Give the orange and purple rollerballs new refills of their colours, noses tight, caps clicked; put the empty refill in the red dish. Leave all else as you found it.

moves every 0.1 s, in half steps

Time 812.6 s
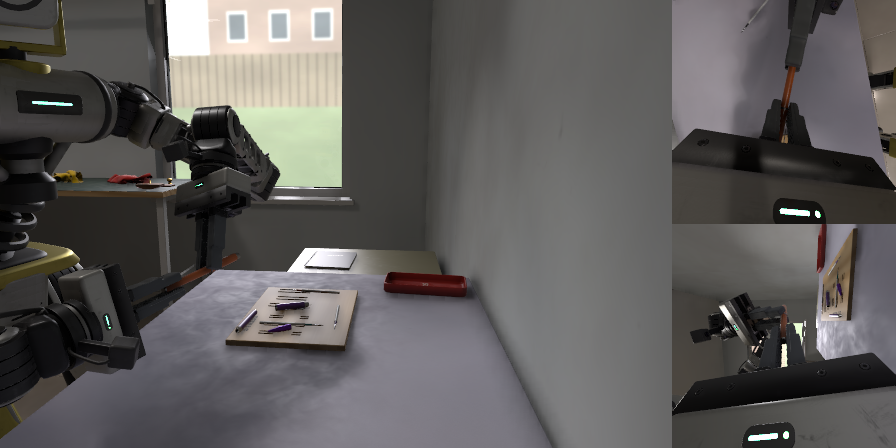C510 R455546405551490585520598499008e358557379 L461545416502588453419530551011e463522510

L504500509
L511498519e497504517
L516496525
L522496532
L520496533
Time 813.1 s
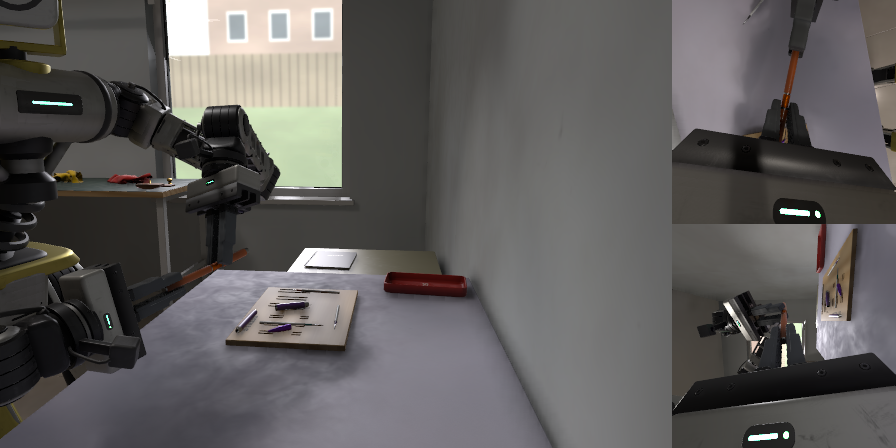C510 R455546405551490585520598499008e358557379 L465544422502588453419530551011e463522514

L516498530
L520496533
L520496533
L512498521
hold
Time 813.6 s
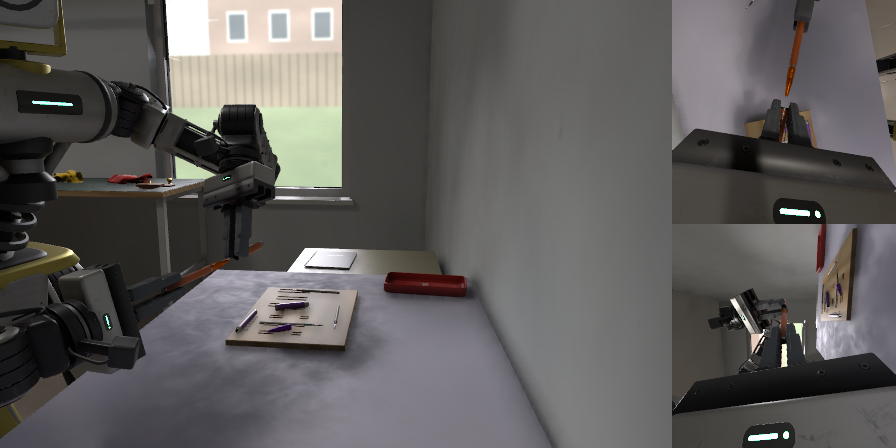C510 R455546405551490585520598499008e358557379 L469543429502588453419530551011e462521522

hold
hold
R500500500522496538500 L504502518501500502500
R500500500544490574500 L504508536503500505500
R500500500552490588500e493490477 L481530540505498506500
R500500500553490590500 L454554533507496506500
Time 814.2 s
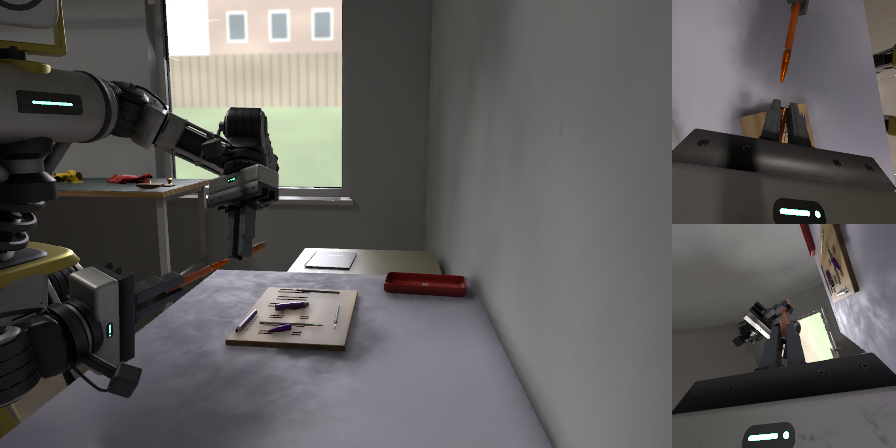C510 R455546405551490586477594524008e357556375 L468546434500589454418526551011e461521527

R498500501554490592500 L435568522506496508500
R500500500554490592500 L430570511506498513500
R500500500553490590500e496486473 L431574504505500520500
R500500500553490590500 L433574498502500528500
R500500500553490590500 L441574497500500529500
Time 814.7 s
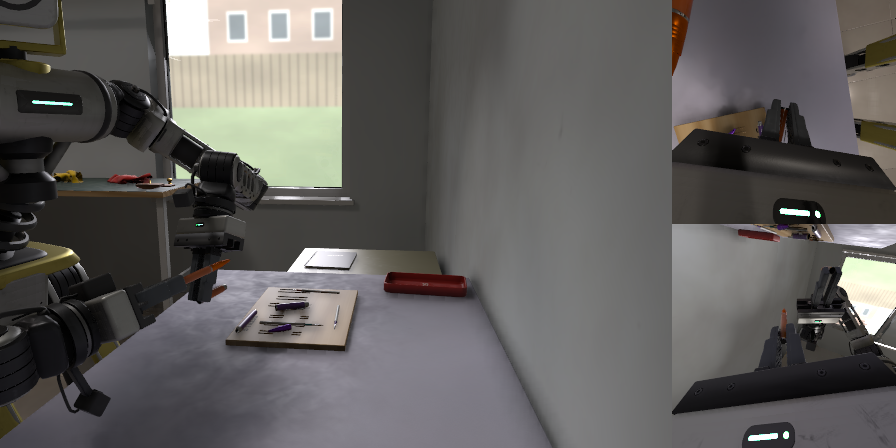C510 R455546405551491586418524552008e355552367 L449565437487590458414511551011e453531531

R500498500555490589500 L456568496500502524500
R500500500555490589500e499482470 L477552498501502515500
R500500500553490590500 L491534500
R499500498553488590500 L498524501501500502500
R499498498553488590500e503476470 L500520500
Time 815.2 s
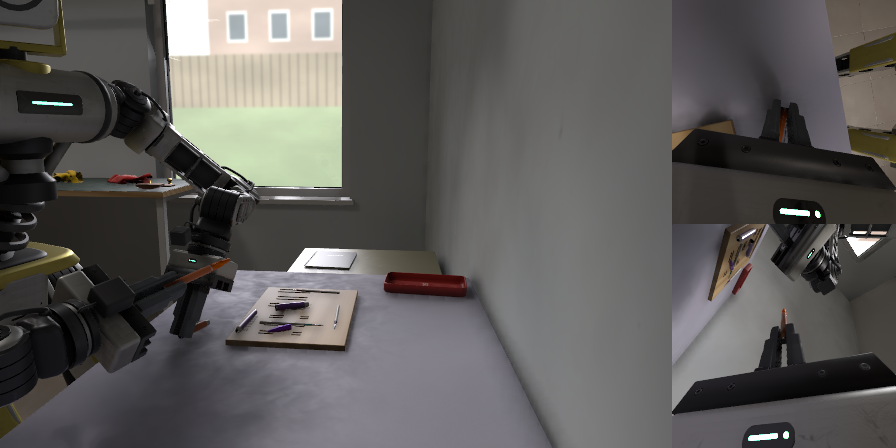C510 R454546405551490586433433532008e355546357 L443578437476588459414500551011e449536531

R502500499554490592500 L500512500
R501500502554490592500
R500498500553490590500e514454449
R500500500550490583500e520440440 L500502500500500500510
R499502498531494552500
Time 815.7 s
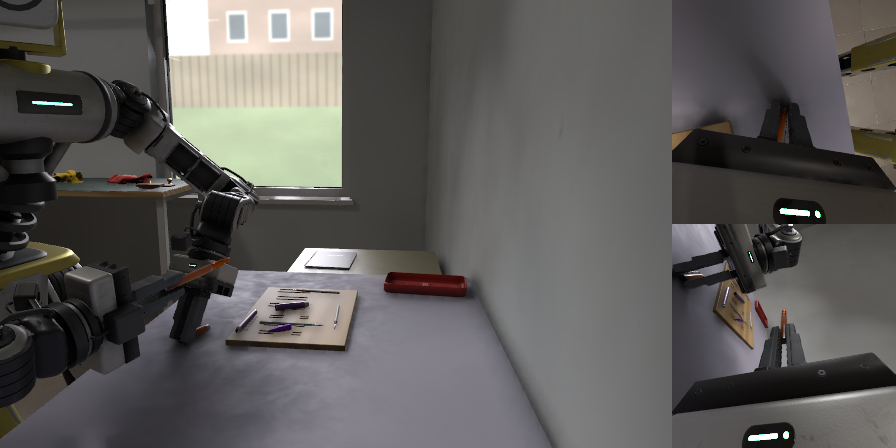C510 R455545406551490586507401484008e358535345 L443580437476588459414500551021e448536531

R499502498511498519500
hold
hold
hold
L500482500
L502460499500498496505
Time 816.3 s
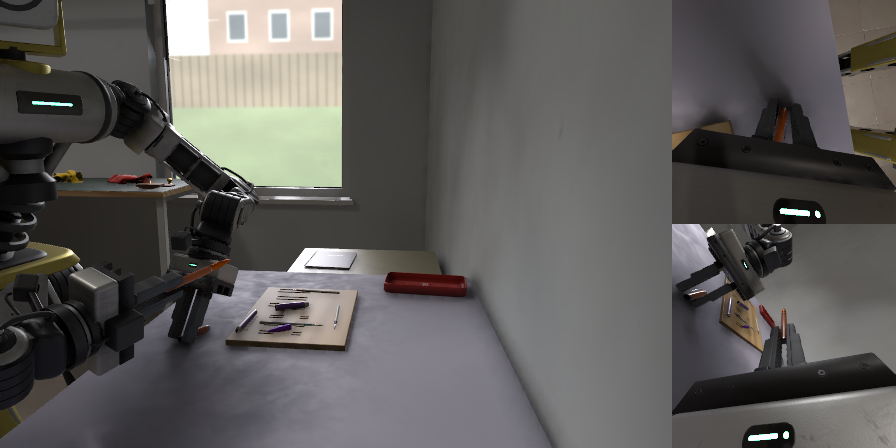C510 R455546405551490586516403480008e358533344 L443578437475588459414500551021e449536531

L508434494500498487500
L515418491501498478500
L522408485502498472500
L525408482503498470500
L527408476502498472500
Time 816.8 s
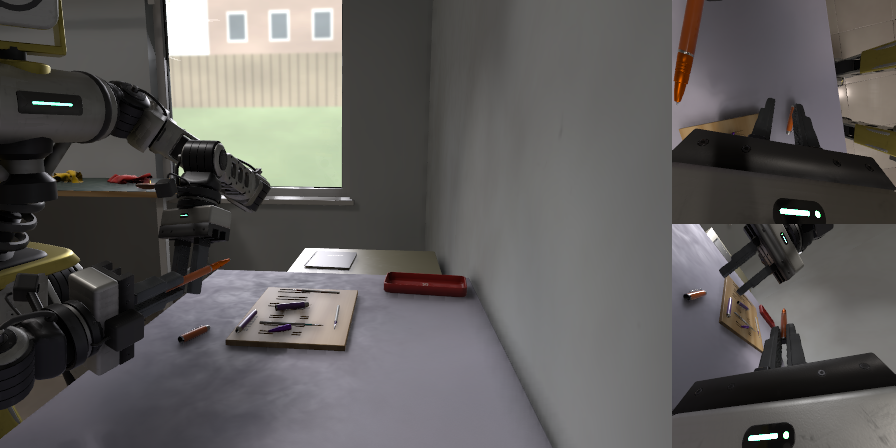C510 R455546405551490586515403480008e358533344 L448557434495591460415517550026e457529525

L527410472501498479500
L530412466499502487500
L533420462e525462449
L540448459498502496500e516474455
R500500500 L544482457498502496500
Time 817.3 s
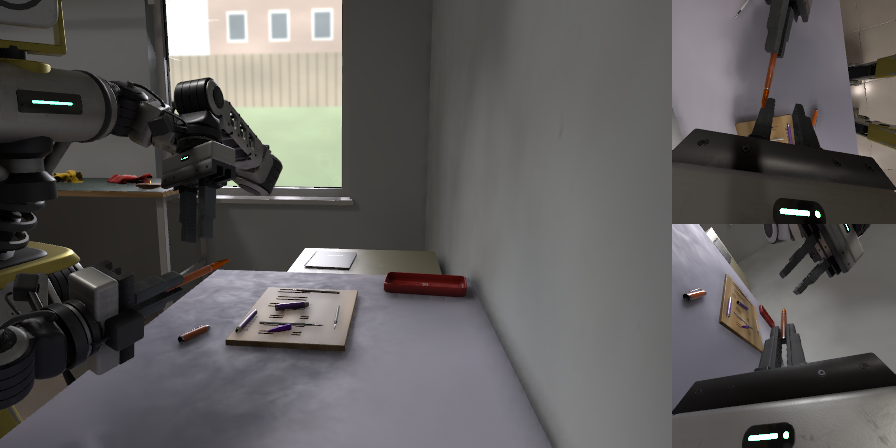C510 R455546405551490586515403480008e358533344 L456536425505591459418527550026e465518510

L535510470498502496500
L522526485498502496500
L509522496498500496500
hold
hold
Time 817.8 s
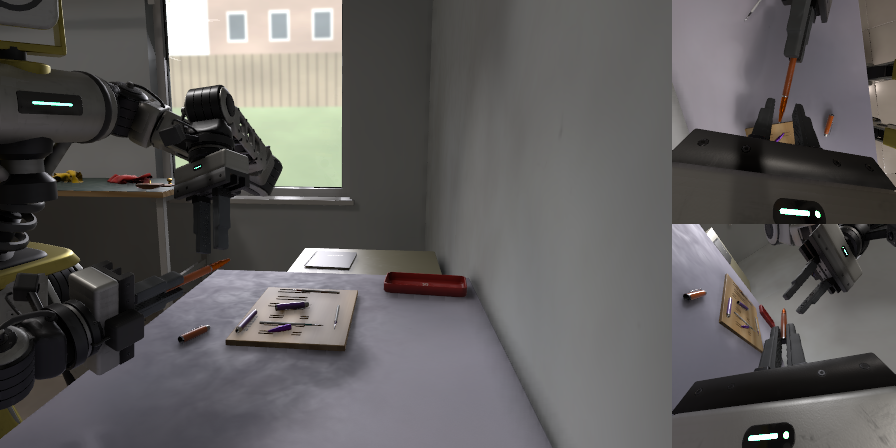C510 R455546405551490586515403480008e358533344 L462539420507591458419530551026e465519509

hold
L504512498
L505524497500502500500
L508528498
L506524499500502500500
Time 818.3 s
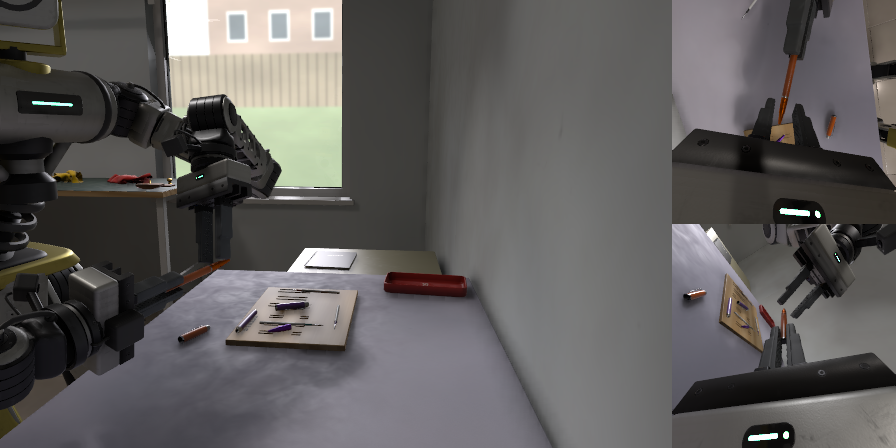C510 R455546405551490586515403480008e358533344 L463543420507591458419530551026e464520510

L504514500
hold
hold
L500500500500500500474
hold
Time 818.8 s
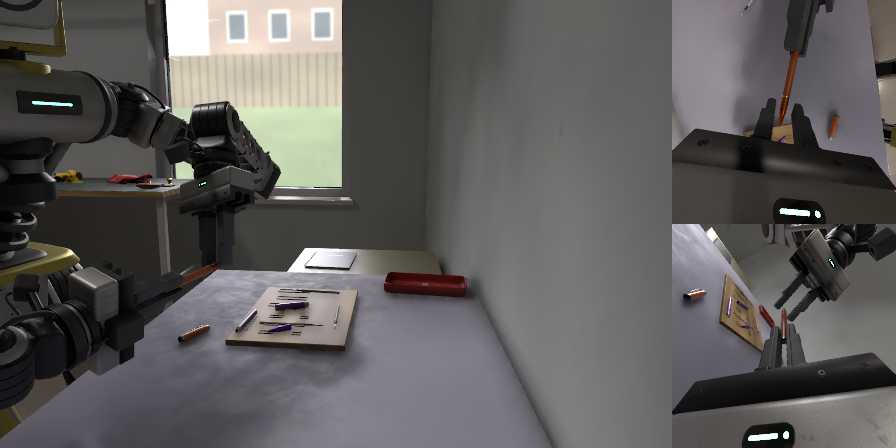C510 R455546405551490586515403480008e358533344 L463545420507591458420530552009e464521510

hold
hold
hold
hold
R500500500478504462500e501496497
R500500500454510422500 L501498502
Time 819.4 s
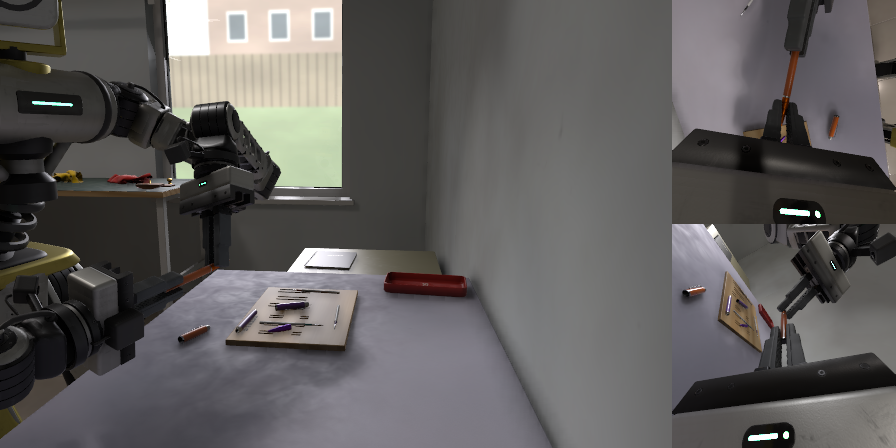C510 R455546405551490586505401486008e358533344 L463545420507591458420530552008e464521510

R500500500445512407500 L501500502502500499500
R500500500445512407500 L502500504
R500500500446510408500
R501500497446510408500 L504500503
R499500498445512407500 L504500503502498499500
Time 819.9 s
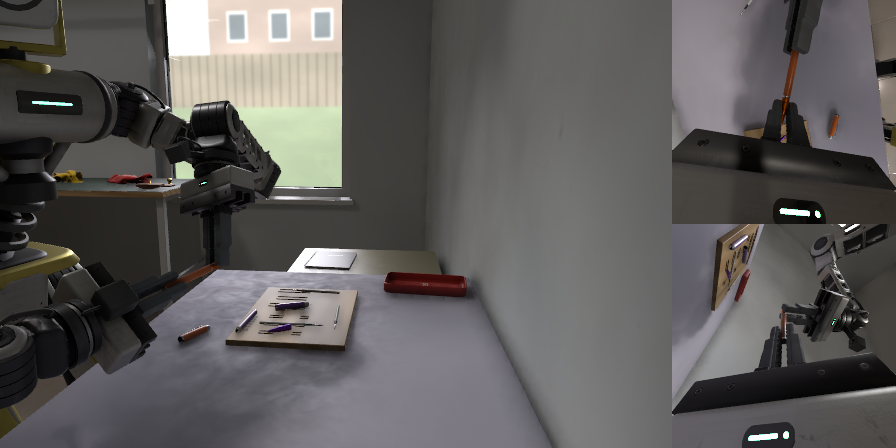C510 R455546406550490586429438534008e356539350 L464545420507591459420530552008e464521510

R499500498445512407500e490530536
R499500498446512408500 L502500504
R499502498446512408500
R499502498445512407500 L502500504
R500500496445512407500 L502500504500498500500
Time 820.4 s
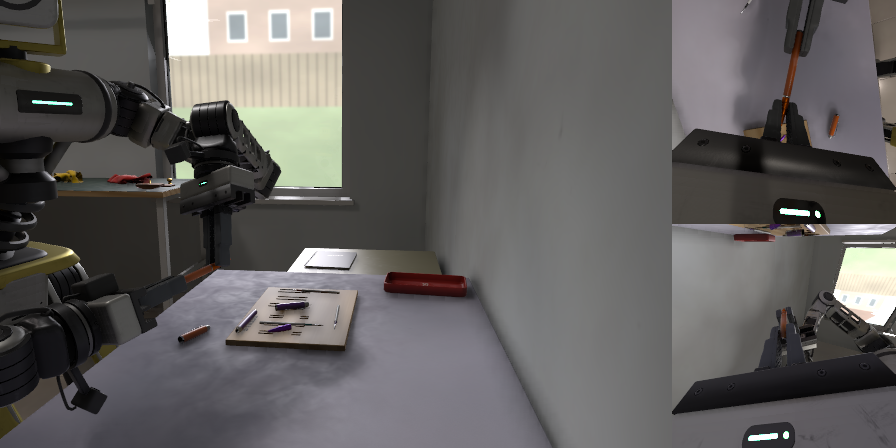C510 R455546406551490586421534551008e355547359 L464545421507591459420530552008e464520510

R500500496446512408500e500526538
R500500496446512408500
R498500496445512407500 L502500504501498502500
R500500496445512407500
R501500497445512407500
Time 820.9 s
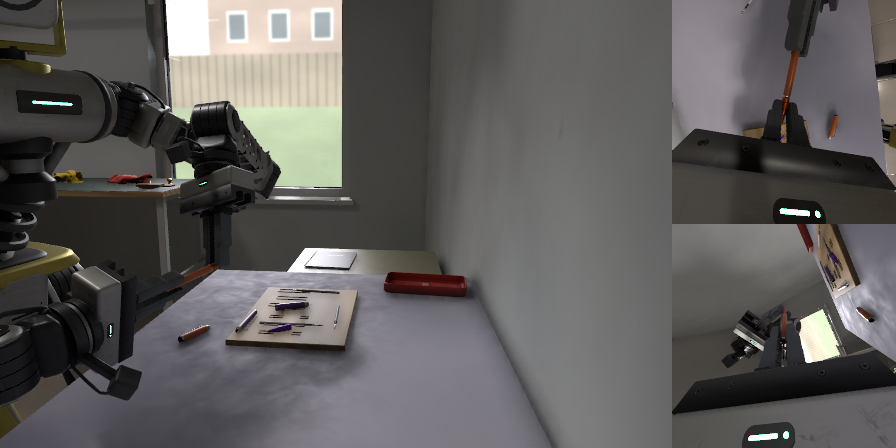C510 R455546406550490586487597518008e355553368 L464545421507591459419529551008e464521511

R501500497445512407500e504518538
R498500496446512408500 L502498504500500500500
R498500496448512407500
R500502496447512406500
R500500496445512407500 L504500503
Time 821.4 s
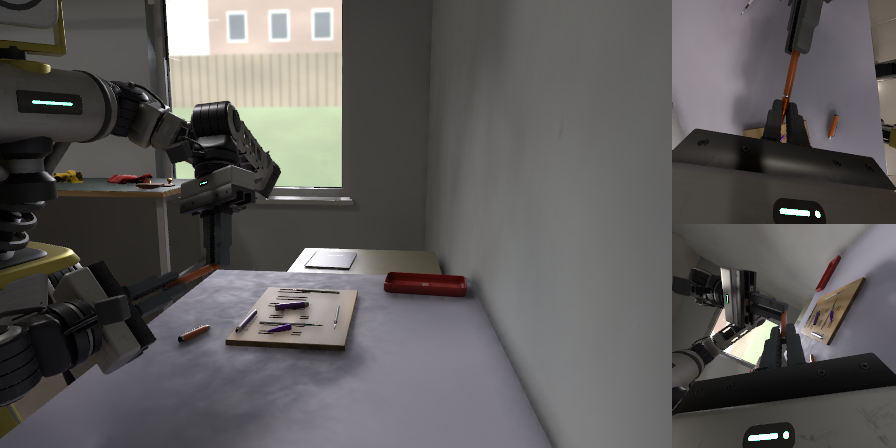C510 R455546406550490586566569469008e357557377 L464545421507591458419529551008e464521511

R500500496445512407500 L504500503500500500500
R498500496445512407500e509510529
R498500496445512407500 L502500504500500500500
R498500496445510407500
R500500496446510408500
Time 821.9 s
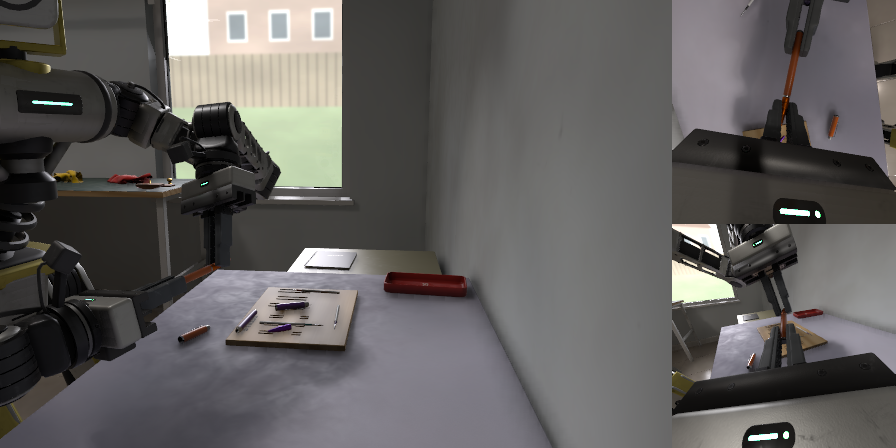C510 R455546406551490586582475449008e360559383 L464545421506590458419529551008e464521511

R500500496446512408500 L504498503502500499500
R498500496445512407500e509506524
R498500496445510407500
R501500497445510407500e516506530 L504498503502500499500
R500500496448510414500
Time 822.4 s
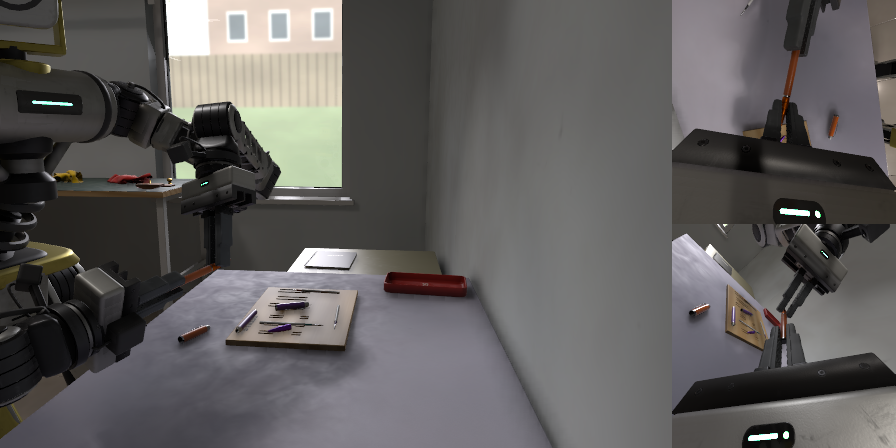C510 R455546406551490586521405476008e363560390 L464545421506591458419529552008e464521511

R498500496467506445500 L502498504
hold
hold
hold
R499500498500500500511
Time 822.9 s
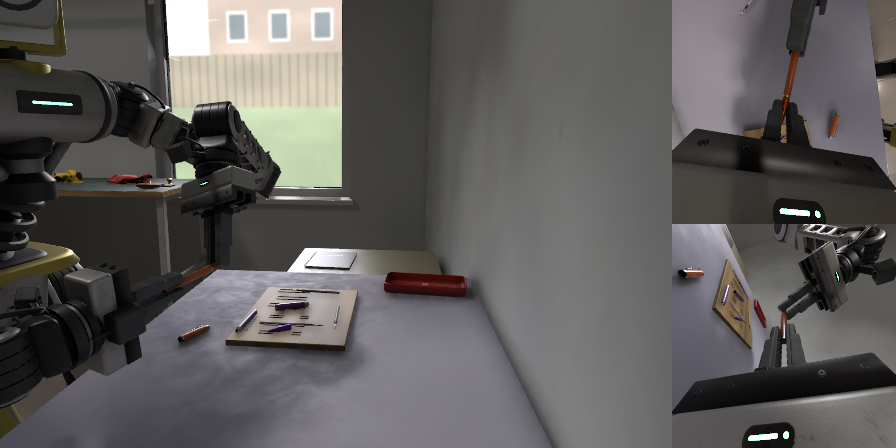C510 R455546406551490586496401490008e364561392 L464545421506591458420529552008e464521511

hold
R499498498
hold
R500498500512498521500 L499500498
R500500500534494559500 L498500496
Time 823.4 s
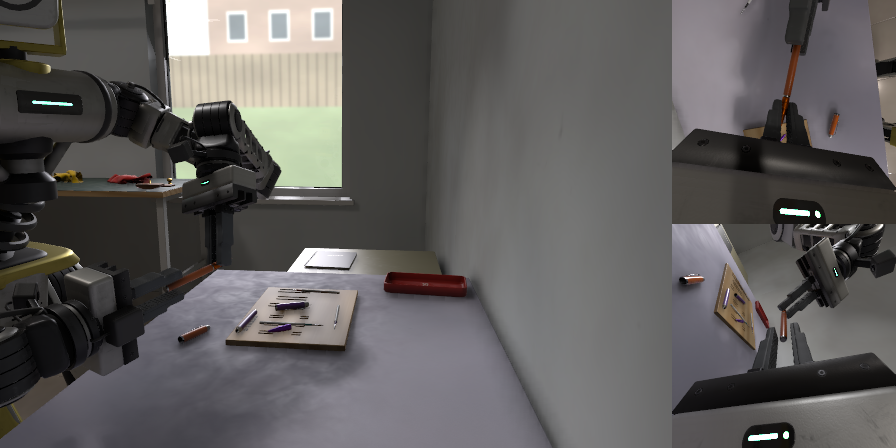C510 R455546405551490585508402484019e363561391 L464545421506591459420529552008e464520511

R500500500551490584500e495498489 L497500495500498500500
R500500500554488592500
R500500500555490593500
R500500500555490593500
R500500500555490593500e493498486
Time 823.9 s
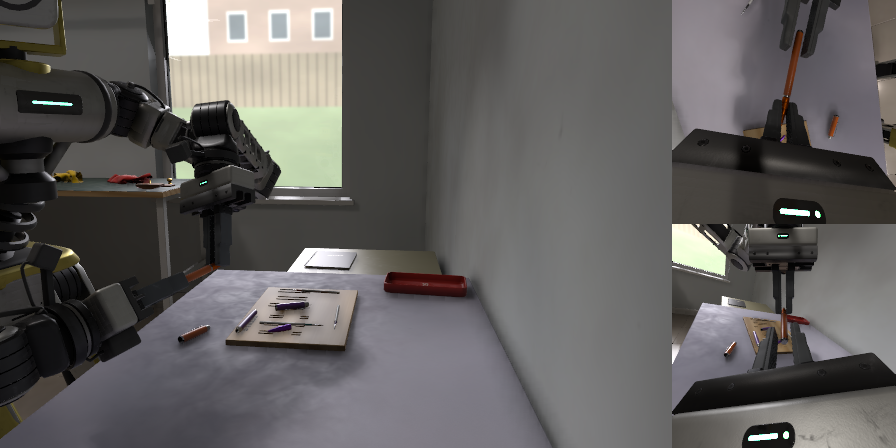C510 R455546405551490586577460450019e361560386 L464544420507591459419529551008e464521510

R500500500555490593500
R500500500557490593500
R500500500557490593500
R500500500555488593500
R500500500554488592500e493492481
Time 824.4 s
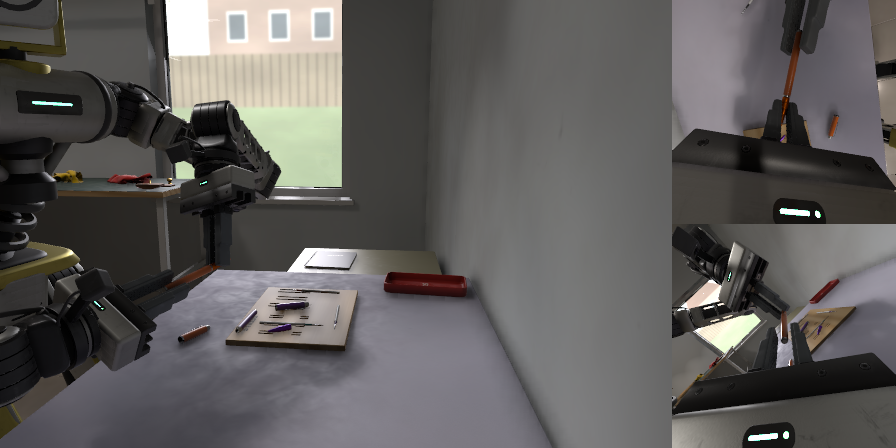C510 R455546405550490586574557463019e359558381 L464544420507591459419529551008e464521510

R500500500554490592500
R498500501555490593500
R500500500555490593500
R500500500555490593500
R500500500555490593500e494490474
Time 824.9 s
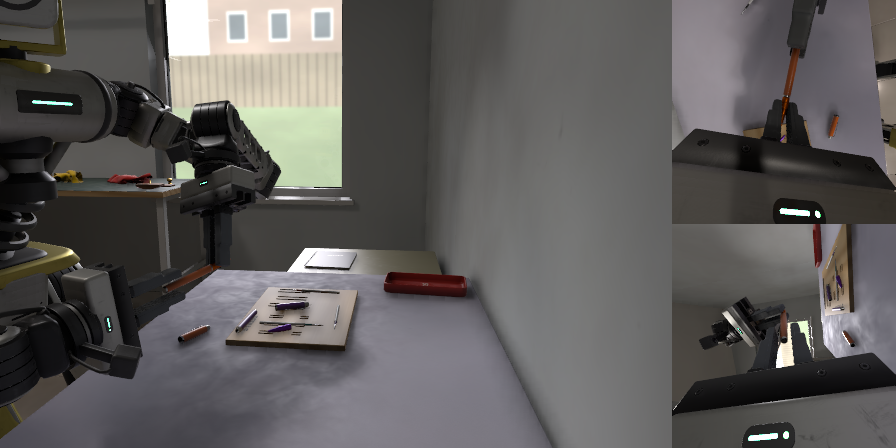C510 R455546405551491586501599511019e356555374 L464545420507591459419529551008e464520510

R500500500557490593500
R500500500556490591500
R500500500554490592500
R500500500555488593500
R500498500555488593500e499482470
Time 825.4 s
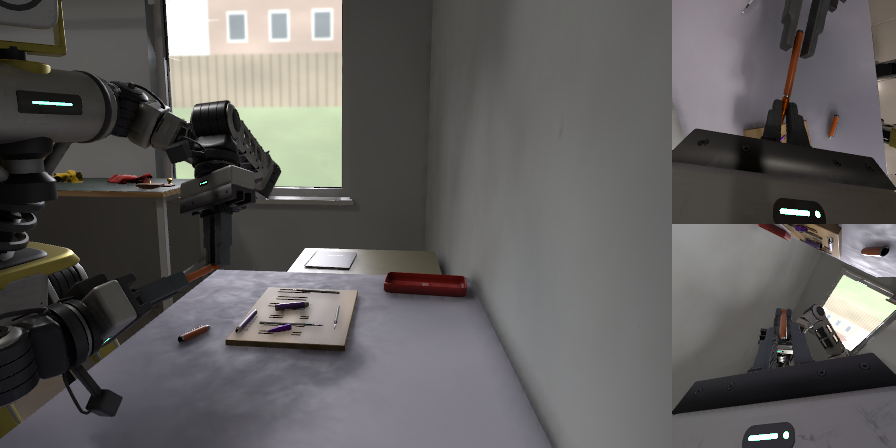C510 R455546405551490586427548549019e355551365 L464545420507591459419529551008e464521510

R499500498555490593500
R500500500554490592500
R500500500554490592500
R500500500555490593500
R500500500557488593500
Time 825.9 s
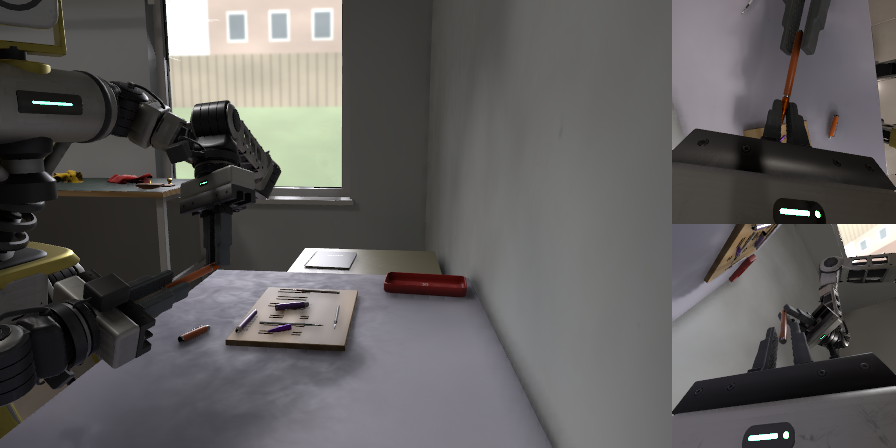C510 R455546405551490585423451541019e355544356 L464545420507591459419529551008e464521510

R500500500557488593500e507476472
R500500500554490592500
R500500500554490592500
R500498500554488592500
R500500500555488593500e519452456
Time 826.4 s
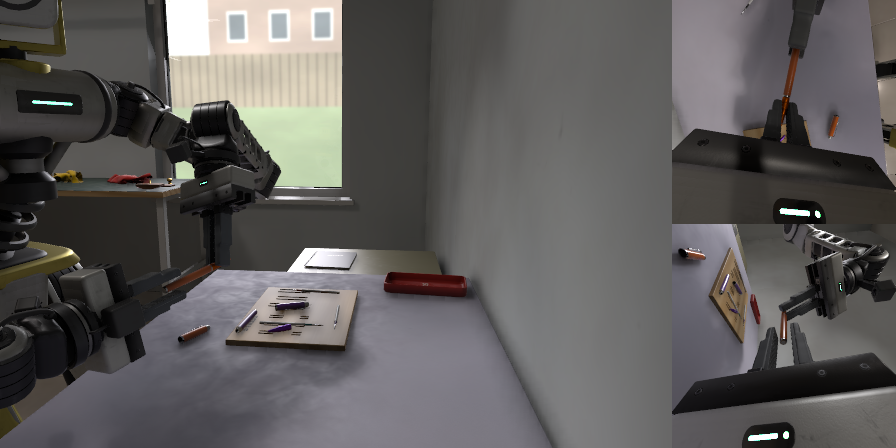C510 R455545406550490586491401494019e357537347 L464545420507591459419529551008e464520510

R500500500543492573500e520452458
R499500498521498534500
hold
R500500500
hold
hold
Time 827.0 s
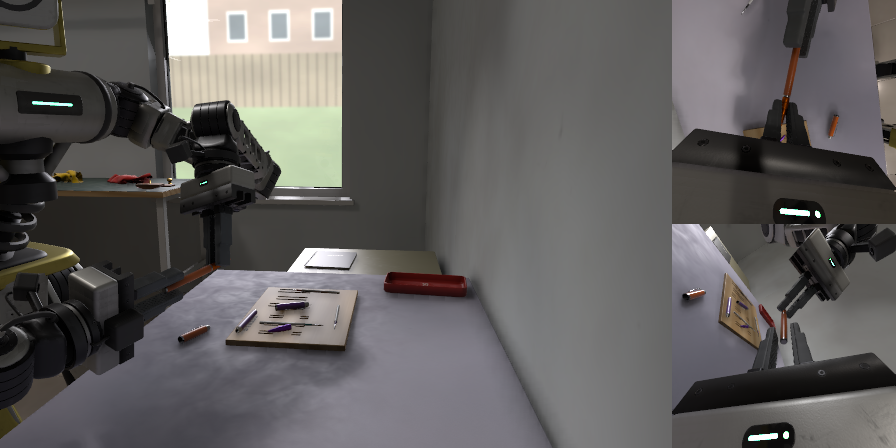C510 R455546405551490585515403480019e359531342 L464545420507591459419529551008e464521510

R500500500500498500481
Re505494496
R500500500500500500500
hold
hold
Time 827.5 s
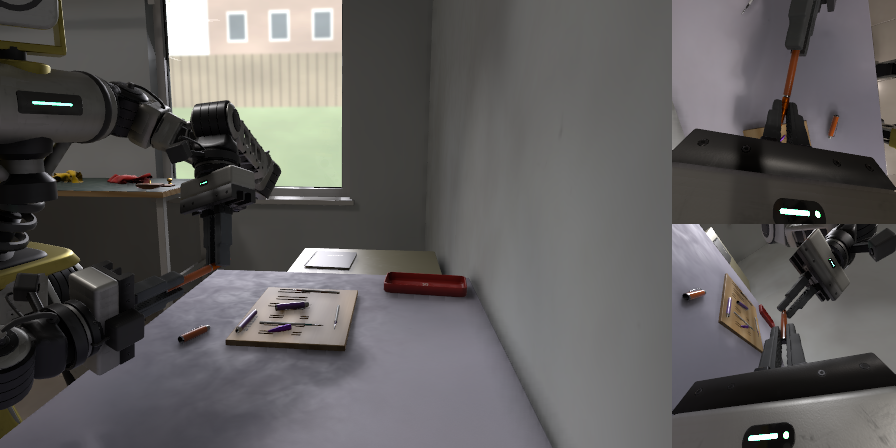C510 R455546405551490586515403480008e360530341 L464544420507591459419529551008e464521510

hold
R500500500478504462500e501496497 L501500502500502500500
R500500500454508422500
R500500500446510408500 L501500502
R498500501445510407500 L501500502
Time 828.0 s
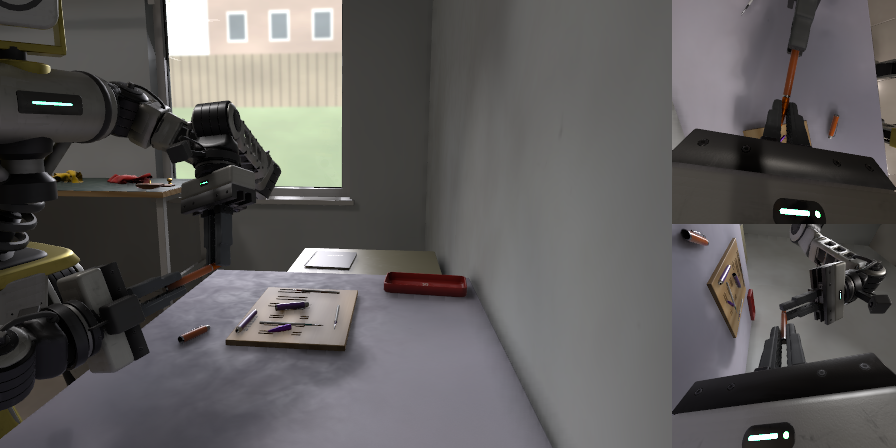C510 R455546405551490586462408511008e359532343 L464545420507591459419529551008e464521511

R498500501445512407500 L502500504
R499500498444510409500
R499500498444510409500 L504498503
R499502498445510407500e488532532
R499502498445512407500
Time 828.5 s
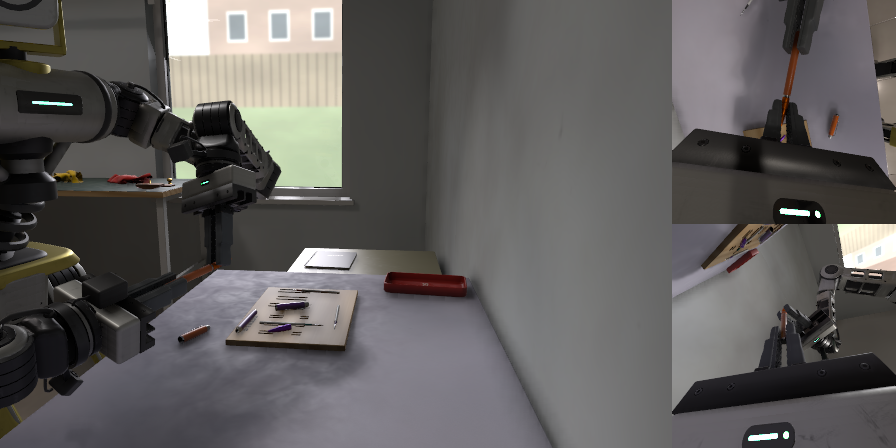C510 R455545406551490586414484549008e356539349 L464544421506591459420529552008e464521511

R499502498445512407500
R498502496443510407500
R498502496444510409500
R499502498446512408500
R499502498445512407500e496528539
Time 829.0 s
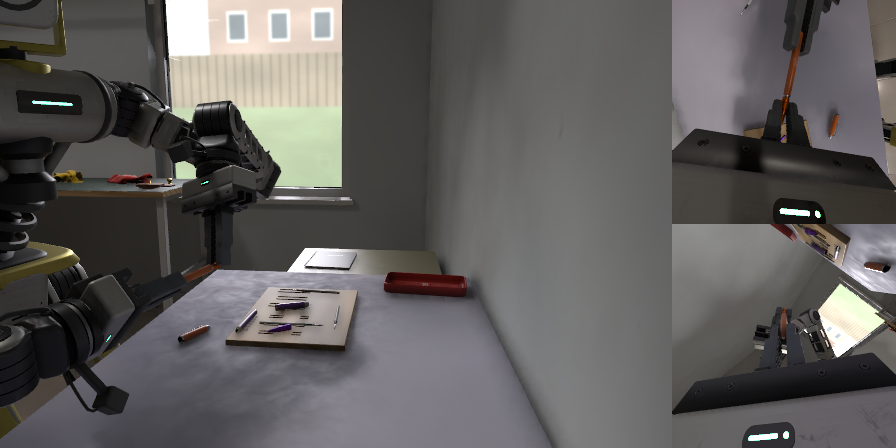C510 R455545406551490586447575540008e355546358 L464544421506591459420529552008e464521511

R499502498445512407500
R499502498446512408500
R498502496446512408500
R500500496443512407500
R501500497443512407500
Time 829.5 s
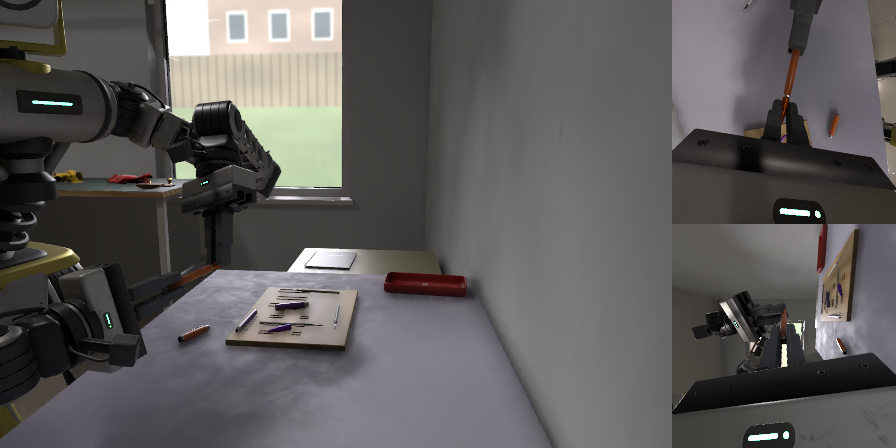C510 R455545406551490586530595493008e355552367 L464544421506591459420529552008e464520511

R499500498445510407500e506520537
R499502498445510407500
R499500498446512408500
R499500498446512408500
R498500496445510407500
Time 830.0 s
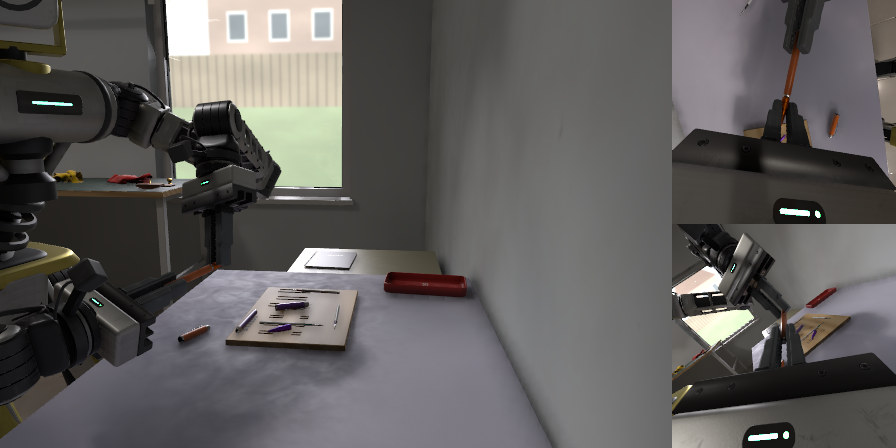C510 R455546406551490585584525452008e357556376 L464544421506591459420529552008e464520511

R499500498445510407500
R499500498445510407500
R499500498445510407500e511508528
R499500498445510407500
R499500498445510407500
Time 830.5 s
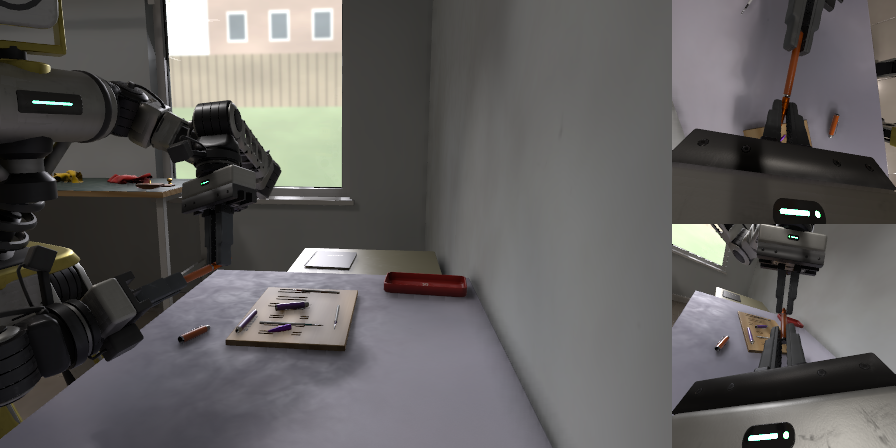C510 R455546406551490585559431457008e359559383 L464544421506591459420529552008e464520511

R499500498443510407500e515508528
R499500498443510407500
R499500498448510414500e513504523
R499500498468506446500
hold
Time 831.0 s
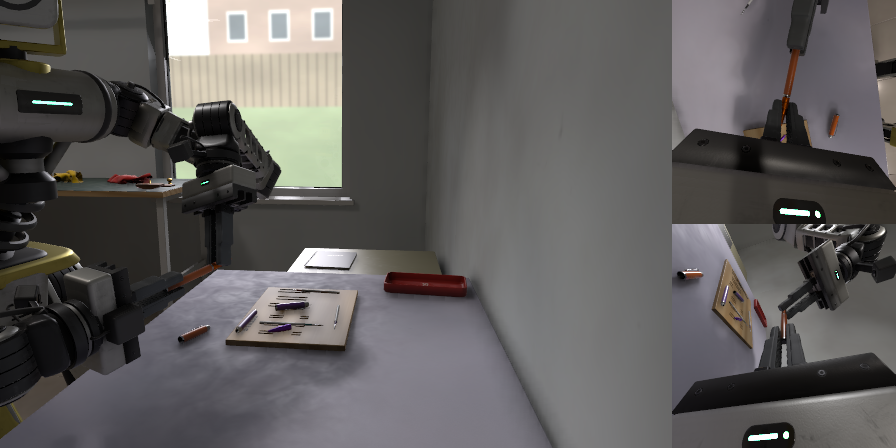C510 R455546406551490585497401490008e362560390 L464544421506591459420529552008e464520511

R499500498496498497500
hold
hold
R499500498501500502511
hold
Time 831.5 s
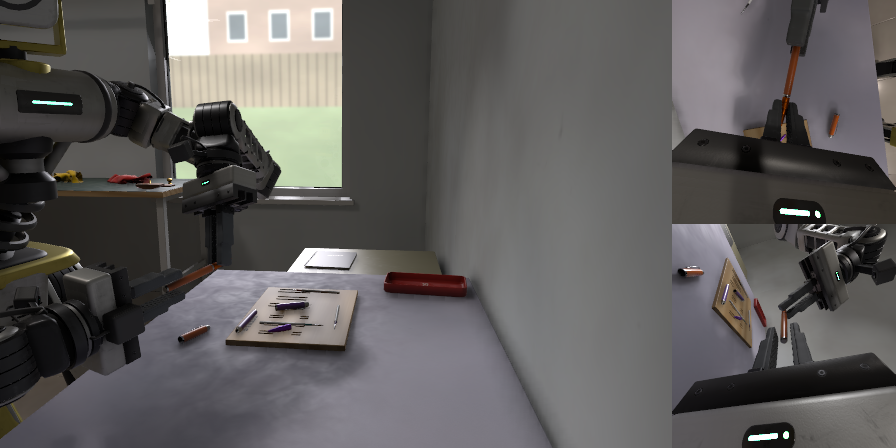C510 R455546405551490585497401491019e362560390 L464544421507591459419529552008e464520511

hold
L500500500
R501500502503498507500
R500500500522494538500 L498500496
R500500500543492573500 L496500495
